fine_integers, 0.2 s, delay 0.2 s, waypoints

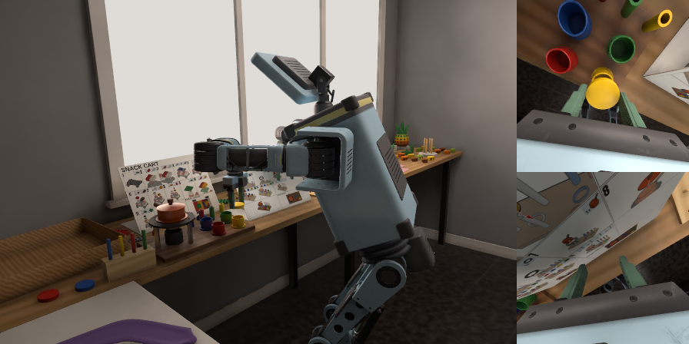R 381 -349 146, 0 1 -100, -73 -69 -1, 58. L 456 10 118, 0 -1 -100, -13 -99 1, 56. Base. Camera -246 1329 584, 40 -89 -22, -91 -41 -4
38066,-34929,14575,-28802,12371,-32,5829,45628,1016,11764,31287,-2083,-17,5629,0,0,0

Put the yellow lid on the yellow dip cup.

38092,-34909,14516,-28872,12339,-69,5829,45629,1019,10858,31222,-2007,-4,5314,3,22,-1
